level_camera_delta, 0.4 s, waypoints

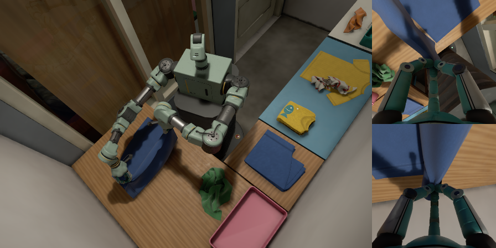R -546 1244 311, 10 94 -32, 36 -33 -87, 0, tips 0 -7 147, 6 6 147, -7 6 144. L -291 1158 584, -12 99 12, -65 -17 74, 2, tips 0 8 146, 10 -3 144, -7 -6 147. Base. Camera 2204, -14 88 45, 99 16 0

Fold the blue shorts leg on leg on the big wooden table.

R528500484500495500535t500528480i467479469m528482476 L518500494500495500527t500474481i472514477m532519470 B504495481
